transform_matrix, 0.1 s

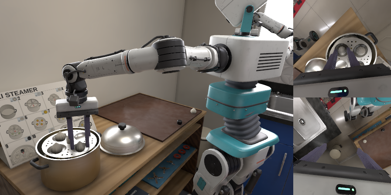R 300 -350 396, 0 0 -100, 34 94 0, 128. L 141 716 146, 0 0 -100, 18 98 0, 39. Base. Camera -519 868 558, 80 -51 -33, -52 -85 5
right matrix: -0.941 0.339 -0.002 0.300 0.339 0.941 0.000 -0.350 0.002 0.000 -1.000 0.396; gripper: 0.128
left matrix: -0.984 0.177 0.000 0.141 0.177 0.984 0.001 0.716 0.000 0.001 -1.000 0.146; gripper: 0.039
base: 0.000 0.000 0.000

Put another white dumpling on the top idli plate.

left gripper: 0.046
